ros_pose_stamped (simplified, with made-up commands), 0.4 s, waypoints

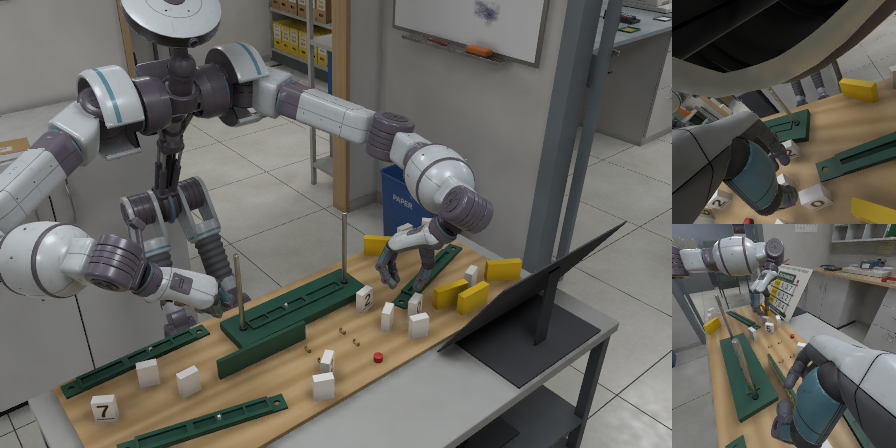R 680 -256 174, -42 31 -85, 70 71 -9, 8, tips 24 38 134, 26 79 135, 9 54 93. L 812 189 121, 0 -6 -100, 86 51 -3, 33, tips 22 -31 154, 30 -84 155, 5 -85 154. Base. Camera 1683 -665 988, -69 52 -51, 60 80 0
right_pose: {position: {x: 0.6801, y: -0.2559, z: 0.1745}, orientation: {x: -0.377, y: -0.885, z: -0.062, w: 0.265}}
right_gripper: {position: 0.0084}
right_thumb: {thumb_x: 0.0244, thumb_y: 0.0376, thumb_z: 0.1336}
right_index: {index_x: 0.0261, index_y: 0.0786, index_z: 0.1352}
right_middle: {middle_x: 0.0086, middle_y: 0.0542, middle_z: 0.0926}
left_pose: {position: {x: 0.8121, y: 0.1890, z: 0.1213}, orientation: {x: 0.493, y: 0.870, z: -0.024, w: 0.014}}
left_gripper: {position: 0.0332}
left_thumb: {thumb_x: 0.0215, thumb_y: -0.0309, thumb_z: 0.1537}
left_index: {index_x: 0.0296, index_y: -0.0843, index_z: 0.1546}
left_middle: {middle_x: 0.0054, middle_y: -0.0848, middle_z: 0.1544}
base: {forward: 0.0000, left: 0.0000, turn_left: 0.000}

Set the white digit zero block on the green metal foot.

right_pose: {position: {x: 0.6741, y: -0.3010, z: 0.1834}, orientation: {x: -0.222, y: -0.973, z: -0.002, w: 0.061}}
right_gripper: {position: 0.0094}
right_thumb: {thumb_x: 0.0244, thumb_y: 0.0375, thumb_z: 0.1336}
right_index: {index_x: 0.0260, index_y: 0.0794, index_z: 0.1351}
right_middle: {middle_x: 0.0086, middle_y: 0.0544, middle_z: 0.0922}
left_pose: {position: {x: 0.8231, y: 0.2145, z: 0.1016}, orientation: {x: 0.547, y: 0.837, z: 0.003, w: 0.002}}
left_gripper: {position: 0.0330}
left_thumb: {thumb_x: 0.0216, thumb_y: -0.0311, thumb_z: 0.1537}
left_index: {index_x: 0.0296, index_y: -0.0847, index_z: 0.1550}
left_middle: {middle_x: 0.0054, middle_y: -0.0843, middle_z: 0.1548}
base: {forward: 0.0001, left: 0.0000, turn_left: 0.000}
